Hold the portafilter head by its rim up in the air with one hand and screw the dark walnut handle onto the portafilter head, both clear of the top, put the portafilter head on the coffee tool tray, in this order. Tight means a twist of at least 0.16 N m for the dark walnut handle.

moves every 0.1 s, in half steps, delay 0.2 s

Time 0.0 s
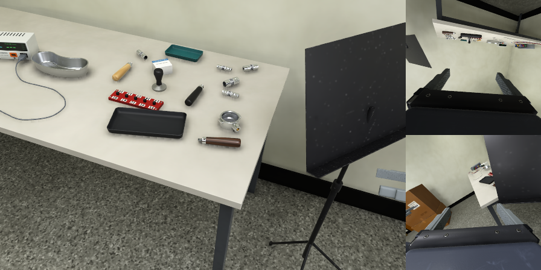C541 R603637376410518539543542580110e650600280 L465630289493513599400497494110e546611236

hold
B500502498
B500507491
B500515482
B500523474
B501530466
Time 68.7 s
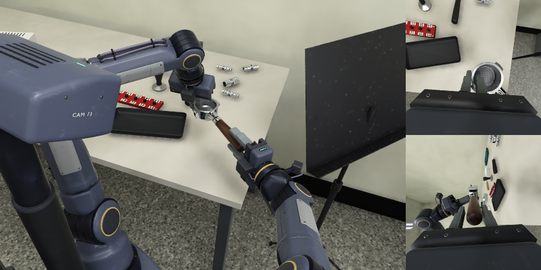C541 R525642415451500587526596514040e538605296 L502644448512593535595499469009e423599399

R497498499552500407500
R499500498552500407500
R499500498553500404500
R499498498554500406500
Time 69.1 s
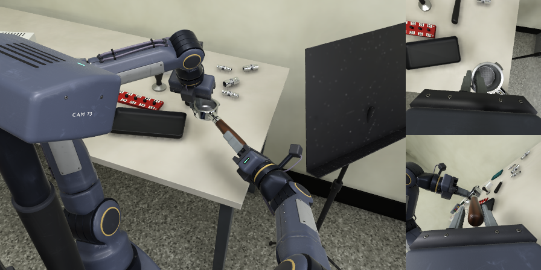C541 R525642415451500587574554541040e537605296 L502644448512593535595499469009e423599399

R498498496554500406500
R499500498552500407500
R499498498553500404500
R499498498552500407500
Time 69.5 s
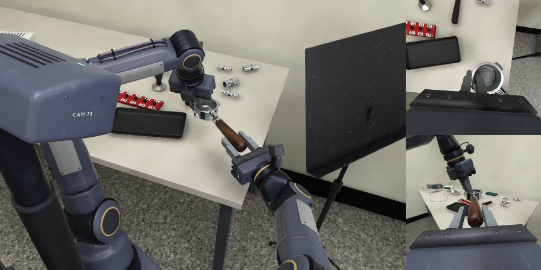C541 R525642415452500588584474547040e538605296 L502644448512593535595499469009e423599399

R498498496552500407500
R499498498552500407500
R499498498553500404500
R499500498552500407500
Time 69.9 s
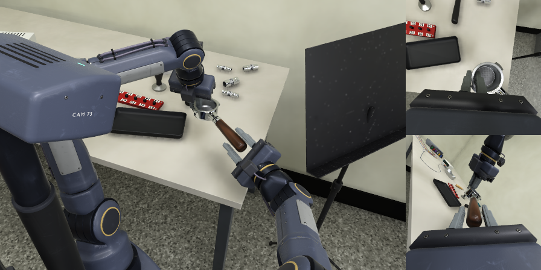C541 R525642415452500588541412523040e538605296 L502644448512593535595499469009e423599399

R498500496552500407500
R499498498552500407500
R499498498551500405500
R499498498553500404500e496496504
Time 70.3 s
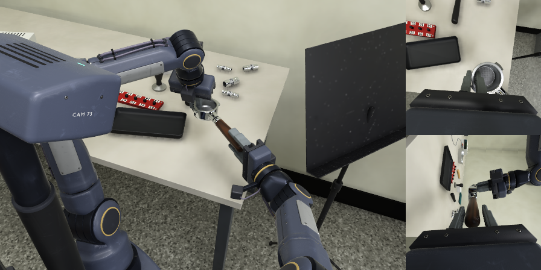C541 R525642415452500588464409480040e539606295 L502644448512593535595499469009e423599399

R497498499553500404500
R497498499553500404500
R498500496552500407500
R498500496553500404500
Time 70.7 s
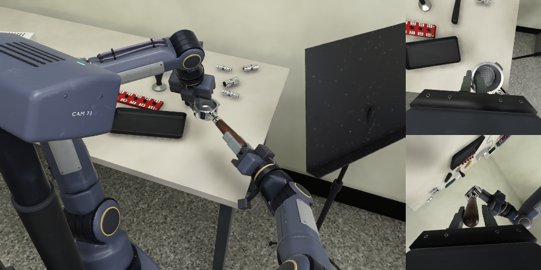C541 R525642415452500588420458456040e538605296 L502644448512593535595499469009e423599399

R499498498553500404500
R499498498552500407500
R499498498549500411460
R499498498532500444500
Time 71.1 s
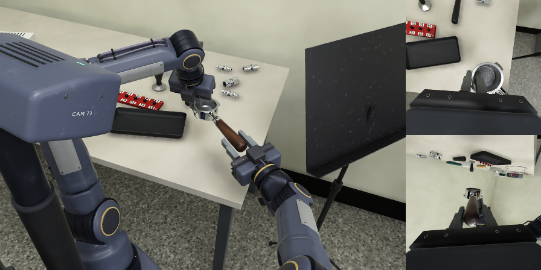C541 R525642415451500587419538455040e538605296 L502644448512593535595499469009e423599399

R499498498513500478500
hold
R499500498496500509500
R499500498477500543500
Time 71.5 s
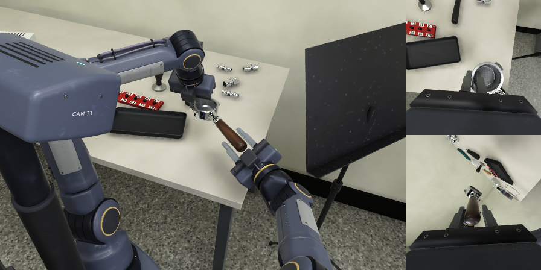C541 R525642415452500587432563463030e538605296 L502644448512593535595500469009e423599399

R499498498458500577500
R499498498449500590500
R498498496446500594500
R496498497448500593500
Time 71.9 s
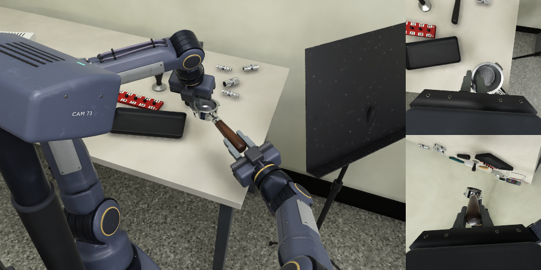C541 R525642415452500588413513452029e539605296 L502644448512593535595500469009e423599399

R497498499447500596500
R497498499449500595500
R496498497447500596500
R496498497449500595500
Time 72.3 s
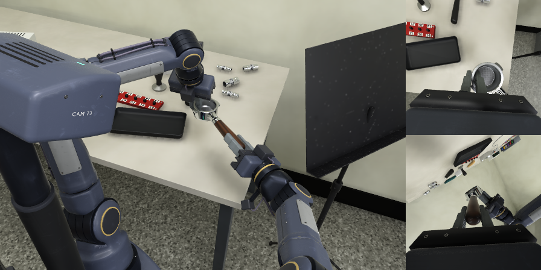C541 R525642415452500588432436463029e538605296 L502644448512593534595500468009e423599399

R496498500449500595500
R496498500449498595500
R495496498447500596500
R495496498448500593500
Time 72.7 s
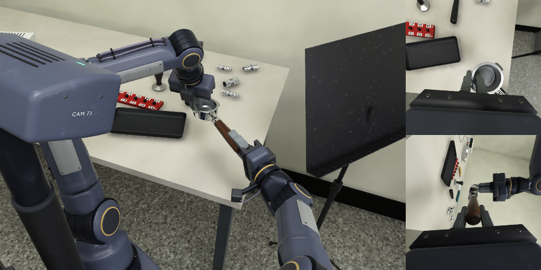C541 R525643415452500588495400498029e539606296 L502644448513593534595499468009e422599399

R495496498449500595500
R496496500449500595500
R496496500449500595500
R497496499450500592500
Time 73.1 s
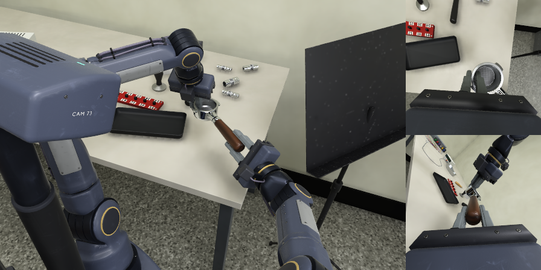C541 R525643415452500588561428534029e538605296 L502643448513593534595498468009e422599398

R497496499449500595500
R497496499448500593500
R497496499447500596500
R497496499448502593500e492496502
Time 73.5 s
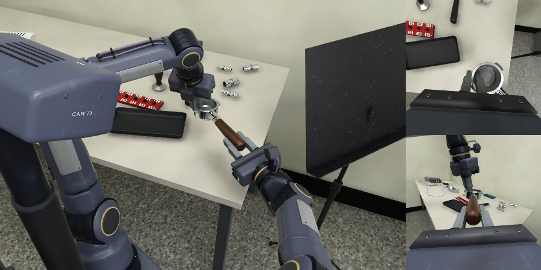C541 R525643415451500587587511549029e539606296 L502643448513593534595498469009e422599399

R497496499447502596500
R497496499448502593500
R499496498449500595500
R500498500447500596500
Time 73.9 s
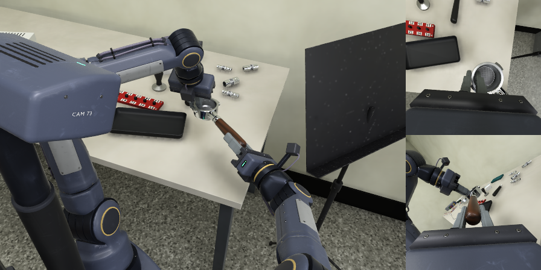C541 R525642415451500587559573533029e538605296 L502644448513593534595498469009e423599399

R500498500448500593511
R499498498447502596500
R499498498451502589500
R499498498470500555500
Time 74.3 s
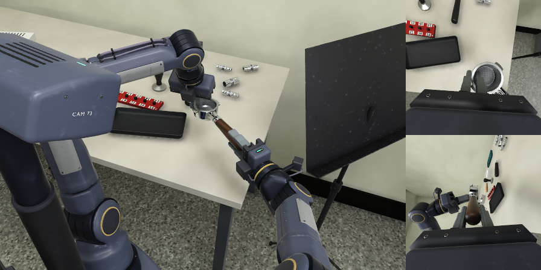C541 R525642415451500587494600496029e538605296 L502644448512593535595499469009e423599399

R499500498489500519500
hold
R499498498
hold
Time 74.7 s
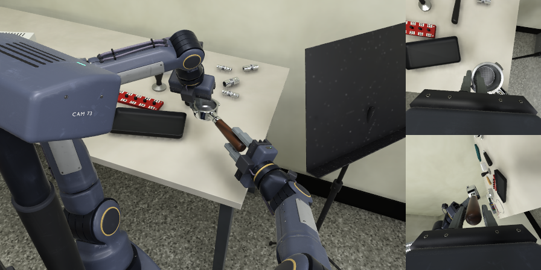C541 R525642415452500587469594483040e538605296 L502644448512593535595500469009e423599399

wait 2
R499498498522500460500
R499498498545500420500
R499500498554500406500
R499500498552500407500
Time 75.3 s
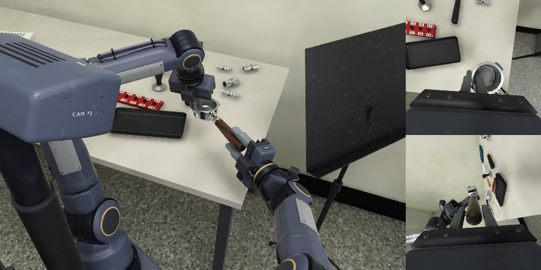C541 R525642415452500587507600504040e538605296 L502644448512593535595499469009e423599399

R499498498553500404500
R498498496554500406500
R498498496552500407500
R499498498551500405500
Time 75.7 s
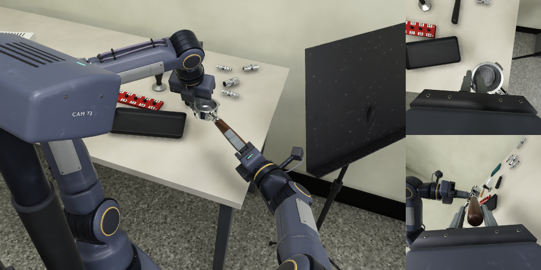C541 R525642415452500588569561538040e538605296 L502644448512593535595499469009e423599399

R497498499552500407500
R499498498552500407500e497498504
R499500498554500406500
R496498497552498407500
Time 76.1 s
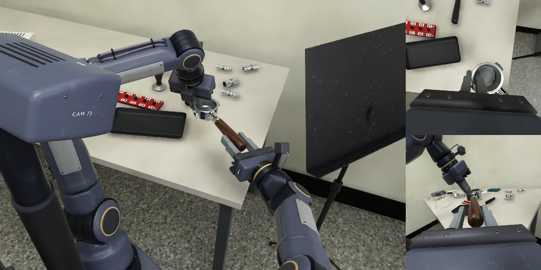C541 R525642415452500588587484547040e538605296 L502644448512593535595500469009e423599399

R499500498551500405500
R499498498553500404500
R499498498552500407500
R499498498552500407500
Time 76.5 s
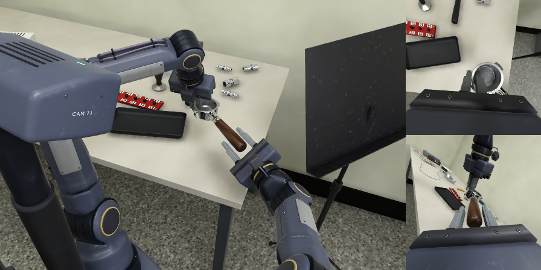C541 R525642415452500588556423531040e538605296 L502644448512593535595499469009e423599399

R499498498552500407500
R498500496553500404500
R499500498553500404500
R499498498553500404500
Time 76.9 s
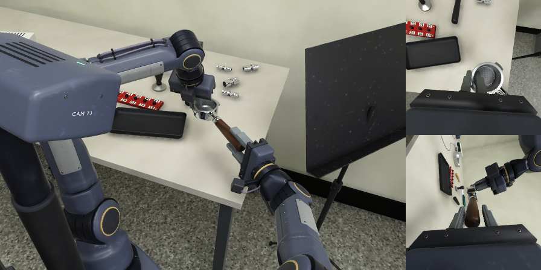C541 R525642415452500588490401494040e538605296 L502644448512593535595499469009e423599399

R499498498551500405500
R499498498552500407500
R499498498554500406500
R499500498553500404500
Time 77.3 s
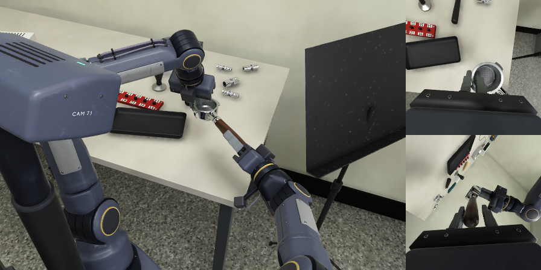C541 R525642415452500588429441461040e539606296 L502644448512593535595499469009e423599399

R498500496551500405500
R498498496552500407500e495498503
R499498498553500404500
R497498499548500413460
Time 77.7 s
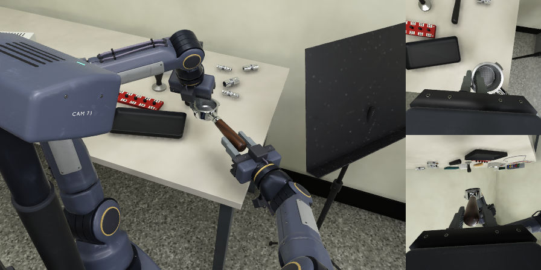C541 R525642415452500587414520452040e538605296 L502644448512593535595500469009e423599399

R499498498530500445500
R499498498512500479500
R499498498503500496500
R499498498496500509500
